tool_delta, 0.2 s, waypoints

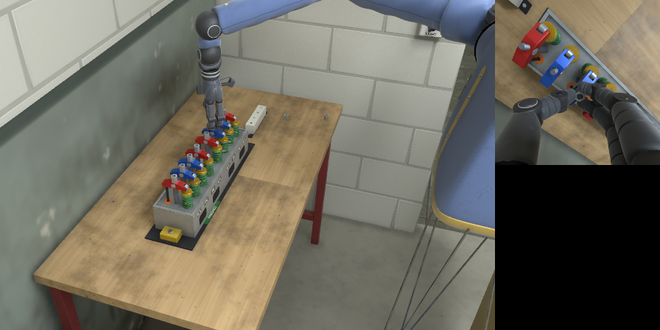R -119 957 1542, 0 100 0, 34 0 -94, 1, tips 0 -14 175, 15 9 177, -15 10 178. Base. Camera 1162, 0 60 80, 100 0 0

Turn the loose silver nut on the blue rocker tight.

R500500500500500550499t500519490i500484493m500482491 B500500500
